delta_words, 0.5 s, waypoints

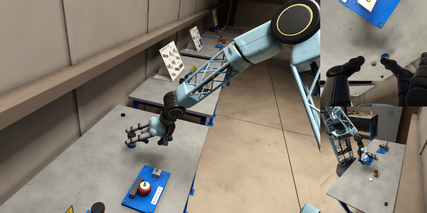R 9 661 846, -26 91 33, -96 -21 -17, 44, tips 0 -38 176, 30 124 157, 0 29 178, -30 125 157. Base. Camera 773, 3 49 87, 100 -6 0

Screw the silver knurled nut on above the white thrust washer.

R left 17 down 14 away 47 tipaway 2 ccw 26 tipright 12 close 6t500504499i500500500m500497499r500500499 B500500500
